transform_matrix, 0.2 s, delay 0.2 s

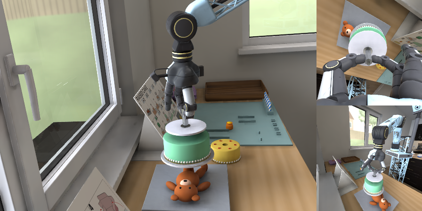R 700 553 1032, 4 -3 -100, 69 -73 5, 11, tips 0 -21 158, 30 96 176, 0 14 160, -30 106 171. Camera 235 1447 1398, 51 -81 -31, -86 -51 -9
matrix: 0.726 0.686 0.043 0.700 0.687 -0.726 -0.029 0.553 0.011 0.051 -0.999 1.032; gripper: 0.011; thumb: 0.000 -0.021 0.158; index: 0.030 0.096 0.176; middle: 0.000 0.014 0.160; ring: -0.030 0.106 0.171

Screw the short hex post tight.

matrix: 1.000 0.016 0.008 0.698 0.016 -0.999 -0.047 0.553 0.008 0.047 -0.999 1.032; gripper: 0.000; thumb: 0.000 -0.013 0.155; index: 0.030 0.095 0.176; middle: 0.000 0.004 0.154; ring: -0.030 0.108 0.171
